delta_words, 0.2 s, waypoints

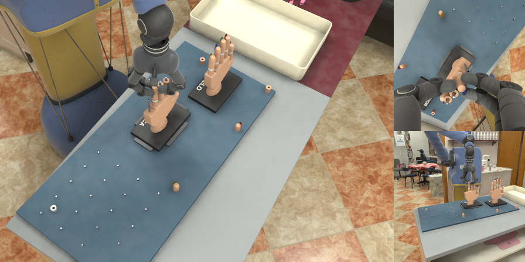R -59 886 657, -3 100 3, -100 -3 7, 7, tips 0 -16 157, 15 11 159, -15 15 160. Camera 1101, 5 85 52, 100 -6 0

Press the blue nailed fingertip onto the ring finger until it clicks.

R up 3 tipaway 0 open 17t500493500i500514500m500508500
